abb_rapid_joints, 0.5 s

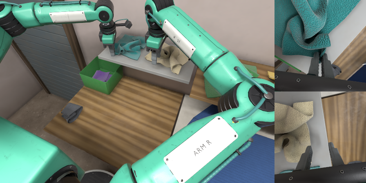R joints 105 37 -85 92 -83 101 -34, 629 -187 424, 11 -1 -99, -99 0 -11, 39. L joints 109 19 -98 82 101 -90 -5, 651 49 375, 10 3 -99, -92 -39 -10, 7. Torso joints 691. Base. Camera 119 -328 808, 60 27 -75, 41 -91 -1
T_ROB_R: MoveAbsJ [105.3,36.8,-84.8,91.6,-82.7,100.7,-34.0], vmax, fine, tool0;
T_ROB_R: g_MoveTo 38.7;
T_ROB_L: MoveAbsJ [108.6,18.9,-97.5,82.1,101.5,-90.0,-4.9], vmax, fine, tool0;
T_ROB_L: g_MoveTo 7.2;
Set_torso [691.2];
Set_base [0.0,0.0,0.0];

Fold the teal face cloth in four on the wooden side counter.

T_ROB_R: MoveAbsJ [105.3,35.5,-84.7,91.0,-82.7,100.7,-33.3], vmax, fine, tool0;
T_ROB_L: MoveAbsJ [109.2,19.8,-96.4,82.0,102.2,-91.4,-9.5], vmax, fine, tool0;
T_ROB_L: g_MoveTo 4.7;
Set_base [-0.2,-0.1,0.0];
